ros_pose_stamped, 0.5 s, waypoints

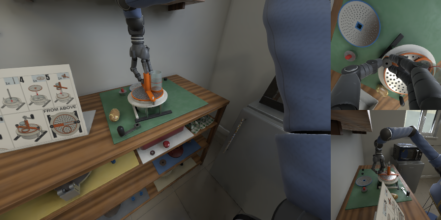R 774 -8 142, 0 2 -100, -66 -75 -1, 13, tips 0 -19 175, 15 17 177, -15 17 177. Base. Camera 141 -20 387, 78 -15 -61, -20 -98 0
pose: {position: {x: 0.7736, y: -0.0079, z: 0.1421}, orientation: {x: -0.935, y: 0.354, z: 0.002, w: 0.008}}
gripper: {position: 0.0133}
thumb: {thumb_x: 0.0000, thumb_y: -0.0190, thumb_z: 0.1750}
index: {index_x: 0.0152, index_y: 0.0166, index_z: 0.1766}
middle: {middle_x: -0.0152, middle_y: 0.0170, middle_z: 0.1767}
base: {forward: 0.0000, left: 0.0000, turn_left: 0.000}

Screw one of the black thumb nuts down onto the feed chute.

pose: {position: {x: 0.7740, y: -0.0124, z: 0.1412}, orientation: {x: -0.664, y: 0.747, z: 0.002, w: 0.005}}
gripper: {position: 0.0000}
thumb: {thumb_x: 0.0000, thumb_y: 0.0019, thumb_z: 0.1654}
index: {index_x: 0.0152, index_y: 0.0039, index_z: 0.1718}
middle: {middle_x: -0.0152, middle_y: 0.0037, middle_z: 0.1718}
base: {forward: 0.0001, left: -0.0001, turn_left: 0.000}
